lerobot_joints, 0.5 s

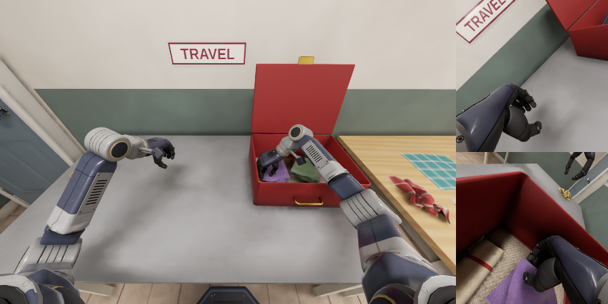R joints 31 66 -61 52 86 -88 -78, 573 -180 850, 0 -7 -100, -4 100 -7, 24, tips 15 27 124, 21 66 125, 4 66 125, -13 67 122, -28 69 109. L joints 54 56 -54 107 48 -85 13, 530 233 986, 13 -4 -99, -96 25 -13, 30, tips 15 -24 124, 21 -69 125, 4 -70 125, -12 -70 121, -27 -72 109. Torso joints 538. Base. Head 0 42. Camera 118 0 1406, 74 0 -67, 0 -100 0
{"right_j1.pos": 30.5, "right_j2.pos": 65.9, "right_j3.pos": -61.4, "right_j4.pos": 51.9, "right_j5.pos": 85.7, "right_j6.pos": -88.3, "right_j7.pos": -77.6, "right_grip.pos": 25, "right_thumb_x.pos": 14.9, "right_thumb_y.pos": 27.3, "right_thumb_z.pos": 124.2, "right_index_x.pos": 21.2, "right_index_y.pos": 66.3, "right_index_z.pos": 125.5, "right_middle_x.pos": 4.0, "right_middle_y.pos": 66.2, "right_middle_z.pos": 125.0, "right_ring_x.pos": -12.5, "right_ring_y.pos": 66.7, "right_ring_z.pos": 121.7, "right_little_x.pos": -27.7, "right_little_y.pos": 69.0, "right_little_z.pos": 109.3, "left_j1.pos": 54.1, "left_j2.pos": 56.1, "left_j3.pos": -54.3, "left_j4.pos": 107.3, "left_j5.pos": 48.3, "left_j6.pos": -85.4, "left_j7.pos": 13.2, "left_grip.pos": 32, "left_thumb_x.pos": 15.0, "left_thumb_y.pos": -24.2, "left_thumb_z.pos": 124.1, "left_index_x.pos": 21.2, "left_index_y.pos": -69.5, "left_index_z.pos": 125.4, "left_middle_x.pos": 4.1, "left_middle_y.pos": -69.6, "left_middle_z.pos": 125.3, "left_ring_x.pos": -12.1, "left_ring_y.pos": -69.8, "left_ring_z.pos": 121.1, "left_little_x.pos": -27.3, "left_little_y.pos": -71.9, "left_little_z.pos": 109.0, "t1.pos": 537.9, "forward.pos": 0.0, "left.pos": 0.0, "turn_left.pos": 0.0, "pan.pos": 0.0, "tilt.pos": 42.0}

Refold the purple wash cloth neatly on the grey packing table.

{"right_j1.pos": 30.3, "right_j2.pos": 65.0, "right_j3.pos": -61.6, "right_j4.pos": 51.1, "right_j5.pos": 85.1, "right_j6.pos": -87.4, "right_j7.pos": -78.6, "right_grip.pos": 20, "right_thumb_x.pos": 14.9, "right_thumb_y.pos": 31.3, "right_thumb_z.pos": 124.2, "right_index_x.pos": 21.2, "right_index_y.pos": 61.3, "right_index_z.pos": 125.5, "right_middle_x.pos": 4.0, "right_middle_y.pos": 62.2, "right_middle_z.pos": 125.0, "right_ring_x.pos": -12.5, "right_ring_y.pos": 61.7, "right_ring_z.pos": 121.7, "right_little_x.pos": -27.7, "right_little_y.pos": 64.0, "right_little_z.pos": 109.4, "left_j1.pos": 54.1, "left_j2.pos": 56.1, "left_j3.pos": -54.3, "left_j4.pos": 107.3, "left_j5.pos": 48.4, "left_j6.pos": -85.4, "left_j7.pos": 13.2, "left_grip.pos": 31, "left_thumb_x.pos": 14.9, "left_thumb_y.pos": -23.5, "left_thumb_z.pos": 124.1, "left_index_x.pos": 21.3, "left_index_y.pos": -70.0, "left_index_z.pos": 125.1, "left_middle_x.pos": 4.2, "left_middle_y.pos": -69.8, "left_middle_z.pos": 125.2, "left_ring_x.pos": -12.1, "left_ring_y.pos": -69.9, "left_ring_z.pos": 121.1, "left_little_x.pos": -27.2, "left_little_y.pos": -72.0, "left_little_z.pos": 109.0, "t1.pos": 537.9, "forward.pos": 0.0, "left.pos": 0.1, "turn_left.pos": 0.0, "pan.pos": 0.1, "tilt.pos": 42.0}
